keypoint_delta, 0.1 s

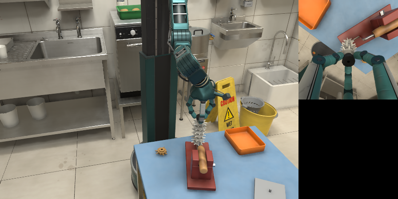R 189 559 819, 0 100 0, -91 0 -41, 28, tips 0 -22 153, 21 12 153, -19 11 153. Base. Camera 1591, -1 50 86, 100 2 0

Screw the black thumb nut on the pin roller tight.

R500501500484500491514500507t500509495i487493494m511494494 B500500500
